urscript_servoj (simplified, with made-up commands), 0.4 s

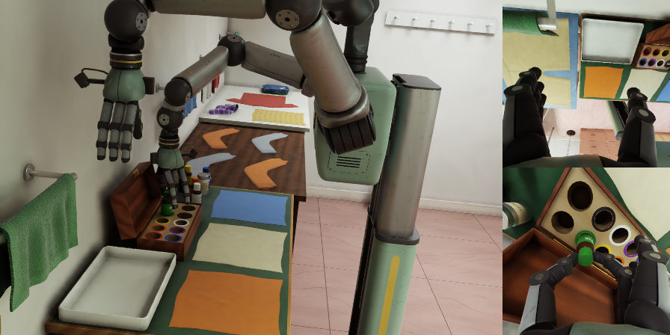R joints 106 14 -118 90 -64 15 32, 550 -52 122, 0 3 -100, -71 71 2, 17, tips 0 -19 144, 23 78 145, 0 15 146, -23 78 145. L joints -24 146 22 84 -80 51 -158, 522 425 423, 0 0 -100, 0 -100 0, 126, tips 0 76 145, 23 -74 147, 0 -74 147, -23 -74 147. Torso joints 739. Base. Camera 208 1389 733, 6 -94 -33, -99 -9 8
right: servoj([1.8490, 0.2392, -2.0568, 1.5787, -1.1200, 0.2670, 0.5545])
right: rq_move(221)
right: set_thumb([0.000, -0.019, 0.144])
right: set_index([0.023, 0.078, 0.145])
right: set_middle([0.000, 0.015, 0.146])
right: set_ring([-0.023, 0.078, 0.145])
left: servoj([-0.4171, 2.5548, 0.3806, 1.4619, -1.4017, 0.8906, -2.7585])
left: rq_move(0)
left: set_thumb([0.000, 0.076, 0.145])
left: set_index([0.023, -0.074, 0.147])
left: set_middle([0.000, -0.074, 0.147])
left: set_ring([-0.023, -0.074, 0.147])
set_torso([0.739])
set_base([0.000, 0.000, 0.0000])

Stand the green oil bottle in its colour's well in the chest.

right: servoj([1.8108, 0.2327, -2.0698, 1.5628, -1.0997, 0.2361, 0.5476])
right: rq_move(250)
right: set_thumb([0.000, -0.007, 0.140])
right: set_index([0.023, 0.079, 0.145])
right: set_middle([0.000, -0.003, 0.139])
set_base([0.000, 0.000, -0.0006])
